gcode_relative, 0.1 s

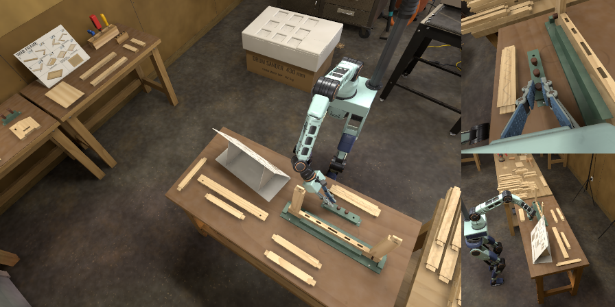R 605 187 63, 4 70 -71, 100 -5 1, 17. Base. Camera 1247 165 1353, -42 -37 -83, -53 84 -11

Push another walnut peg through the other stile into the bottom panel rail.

G91 G1 X0.1 Y0.2 Z12.9 A0.0 B0.0 C0.0 S0.0
